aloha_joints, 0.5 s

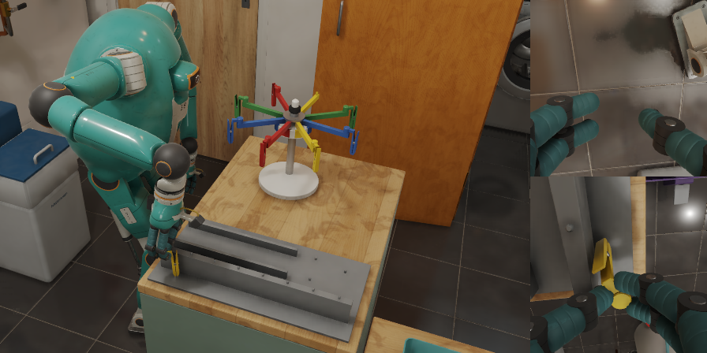R joints 112 126 -113 90 -81 87 -90, 235 -669 984, -11 -4 -99, -28 -96 7, 3, tips 0 -12 144, 12 4 145, -12 12 146. L joints 17 39 -89 57 -148 18 -48, 67 331 372, -7 -6 -100, -36 -93 9, 30, tips 0 24 146, 12 -23 147, -12 -23 147. Torso joints 470. Base. Camera 483 -1542 1829, -4 81 -58, 100 8 5
[0.300, 0.675, -1.553, 1.001, -2.580, 0.309, -0.831, 0.24, 0.000, 0.024, 0.146, 0.012, -0.023, 0.147, -0.012, -0.023, 0.147, 1.948, 2.192, -1.977, 1.575, -1.410, 1.515, -1.566, 0.03, 0.000, -0.012, 0.144, 0.012, 0.004, 0.145, -0.012, 0.012, 0.146, 0.470, 0.000, 0.000, 0.000]

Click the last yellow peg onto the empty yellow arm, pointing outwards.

[0.299, 0.678, -1.549, 1.006, -2.584, 0.312, -0.829, 0.24, 0.000, 0.024, 0.146, 0.012, -0.023, 0.147, -0.012, -0.023, 0.147, 2.000, 2.210, -1.959, 1.569, -1.432, 1.580, -1.572, 0.00, 0.000, 0.011, 0.132, 0.012, -0.012, 0.137, -0.012, -0.010, 0.136, 0.469, 0.000, 0.000, 0.000]
